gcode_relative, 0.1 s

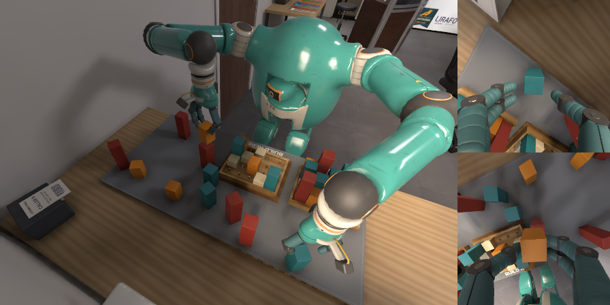R 484 -146 979, 0 0 -100, -27 -96 0, 33, tips 0 -25 145, 12 25 146, -12 25 146. L 654 235 898, -2 0 -100, 62 -78 -1, 54, tips 0 36 145, 12 -35 147, -12 -35 147. Base. Camera 900 151 1406, -61 -31 -73, -48 88 2

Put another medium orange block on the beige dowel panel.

T1 G91 G1 X-3.0 Y20.8 Z-4.2 A0.1 B0.2 C3.5 S18.1
T2 G91 G1 X0.2 Y0.2 Z-2.8 A0.0 B0.0 C0.0 S54.8
